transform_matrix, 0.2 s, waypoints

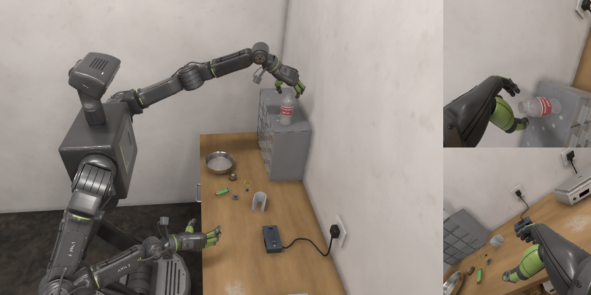R 371 -164 118, 42 85 -33, 89 -45 -1, 86, tips 15 -4 124, 21 97 125, 4 97 125, -12 97 122, -27 94 107. L 740 222 455, 25 38 -89, -87 50 -3, 59, tips 15 -9 124, 23 -82 125, 5 -83 125, -10 -41 60, -22 -40 54. Camera 390 -919 1074, 5 79 -61, 100 -7 -1
right matrix: 0.160 0.894 0.419 0.371 0.289 -0.448 0.846 -0.164 0.944 -0.014 -0.330 0.118; gripper: 0.086; thumb: 0.015 -0.004 0.124; index: 0.021 0.097 0.125; middle: 0.004 0.097 0.125; ring: -0.012 0.097 0.122; little: -0.027 0.094 0.107
left matrix: -0.429 -0.868 0.252 0.740 -0.781 0.496 0.380 0.222 -0.455 -0.034 -0.890 0.455; gripper: 0.059; thumb: 0.015 -0.009 0.124; index: 0.023 -0.082 0.125; middle: 0.005 -0.083 0.125; ring: -0.010 -0.041 0.060; little: -0.022 -0.040 0.054

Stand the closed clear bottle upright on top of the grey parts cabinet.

right matrix: 0.159 0.894 0.419 0.371 0.288 -0.448 0.846 -0.165 0.944 -0.014 -0.329 0.118; gripper: 0.085; little: -0.028 0.098 0.105
left matrix: -0.409 -0.865 0.289 0.718 -0.781 0.496 0.379 0.215 -0.471 -0.071 -0.879 0.481; gripper: 0.060; index: 0.023 -0.085 0.125; middle: 0.006 -0.084 0.125; ring: -0.010 -0.041 0.063; little: -0.022 -0.040 0.057
